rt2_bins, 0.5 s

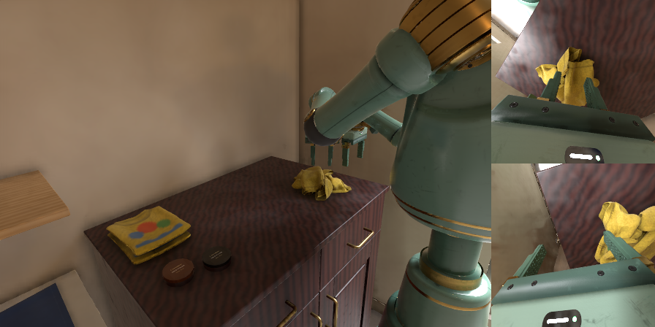R 397 -281 96, 0 0 -100, 0 100 0, 110. L 420 -89 135, 0 0 -100, 85 53 0, 44. Base. Camera -78 726 487, 69 -63 -35, -69 -72 -6

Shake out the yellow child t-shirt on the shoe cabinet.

0 128 128 128 128 128 128 0 127 135 98 128 128 128 164 128 128 128
